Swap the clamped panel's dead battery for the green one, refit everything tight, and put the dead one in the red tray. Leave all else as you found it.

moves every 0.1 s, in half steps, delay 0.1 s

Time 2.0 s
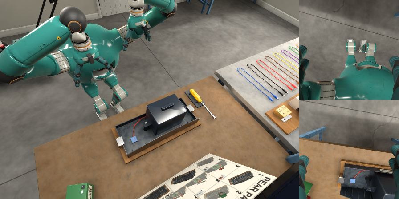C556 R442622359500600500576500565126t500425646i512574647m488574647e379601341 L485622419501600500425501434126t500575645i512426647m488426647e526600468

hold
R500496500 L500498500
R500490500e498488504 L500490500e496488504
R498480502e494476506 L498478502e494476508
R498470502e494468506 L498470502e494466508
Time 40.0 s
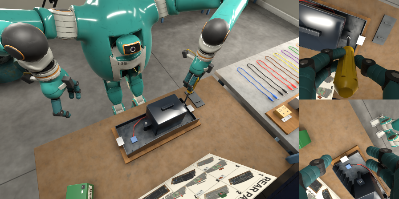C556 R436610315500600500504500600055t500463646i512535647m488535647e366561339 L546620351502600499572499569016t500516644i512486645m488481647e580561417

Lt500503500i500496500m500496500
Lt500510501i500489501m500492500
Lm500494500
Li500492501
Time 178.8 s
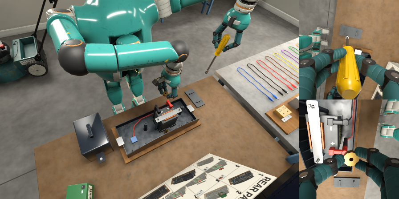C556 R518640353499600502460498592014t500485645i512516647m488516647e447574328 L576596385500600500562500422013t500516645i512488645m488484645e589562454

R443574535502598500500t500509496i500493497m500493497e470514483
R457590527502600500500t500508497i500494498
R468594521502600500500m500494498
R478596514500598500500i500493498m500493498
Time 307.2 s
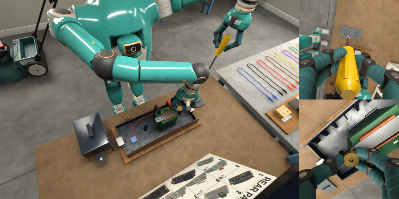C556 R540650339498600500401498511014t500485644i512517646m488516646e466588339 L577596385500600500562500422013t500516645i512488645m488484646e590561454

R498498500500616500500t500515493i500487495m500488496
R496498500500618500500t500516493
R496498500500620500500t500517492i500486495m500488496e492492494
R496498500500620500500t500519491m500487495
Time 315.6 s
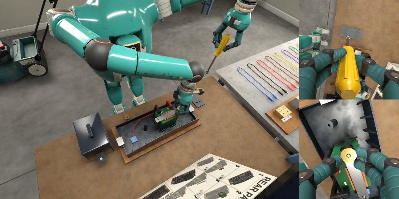C556 R537650339500600497502497400016t500482646i512516647m488515646e465577339 L576596385500600500562500422013t500516645i512488645m488484646e590561455

R510502506500610498500i500482493e512492514
R508500504500610498500t500505499e510492512
R504500504500600500500t500506498e510492512
R502502504500560500500t500506498
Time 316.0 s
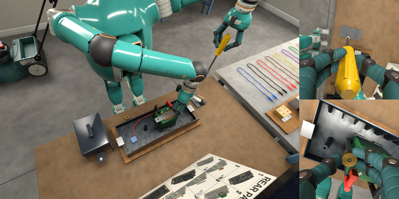C556 R539650339498600498428497430015t500482646i512512646m488516647e468575342 L577596385500600500562500422013t500516645i512488645m488484646e590562454

Rt500507498i500487494
hold
Ri500488494
R500500506502508500500t500508497i500489494
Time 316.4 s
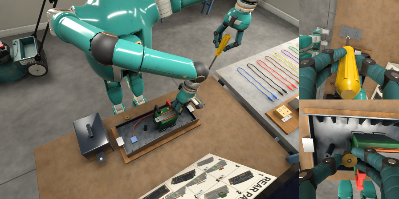C556 R539650339498600498417497444015t500482646i512512646m488516647e468575342 L577596385500600500562500422013t500516645i512488645m488484646e590562454

R502500504502544500500
R502500502500568500500i500489495
R500500504500548498500t500509497i500490495
Rm500498500
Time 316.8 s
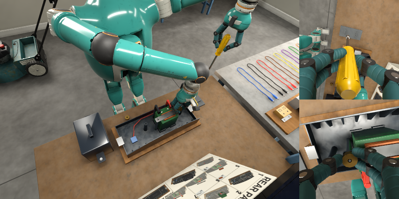C556 R539650339497600499405497469014t500482646i512513646m488516647e468575343 L577596385500600500562500422013t500516645i512488645m488484646e590562454

Ri500491496
Rt500509497
Ri500491496
R502502500t500510497
R502502498i500492497m500497500
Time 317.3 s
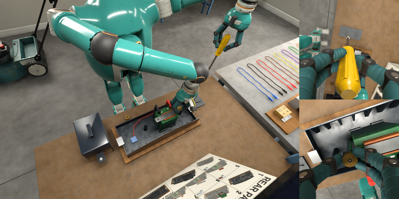C556 R539650339498600499403498476014t500483646i512513646m488516647e468575342 L577596385500600500562500422013t500516645i512488645m488484646e590562454

R502500496500500500500
Rt500504497i500497497m500502500
R502500496t500500496i500501497m500506499
R502498496t500499496i500502497m500507499
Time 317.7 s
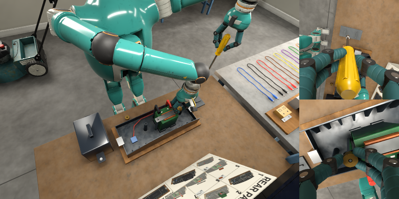C556 R540650339497600500403498476015t500483646i512514646m488517647e468575343 L577596386500600500562500422013t500516645i512488645m488484646e590562454

Rt500498498i500503499m500506500
R500498498500490500500t500497500i500505501
R498500500500452500500t500496501i500506502m500501500e500498500
R498500502500414500500t500496502i500505502
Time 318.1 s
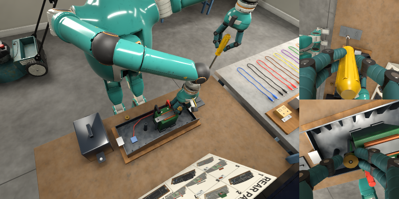C556 R540649338498600499405498469022t500481643i512518644m488523646e468575342 L577596385500600500562500422013t500516645i512488645m488484646e590562454

R500500504500398500500t500496502i500504502m500499500
R498502504500406500500
R498500500500444500500
hold
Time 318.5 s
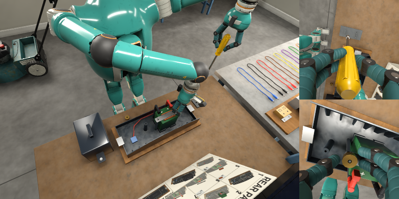C556 R540649339499600498446498416028t500477645i512522646m488523646e467577341 L577596385500600500562500422013t500516645i512488645m488484646e590562454

hold
R500500502500500500500
R500500504
R500500506
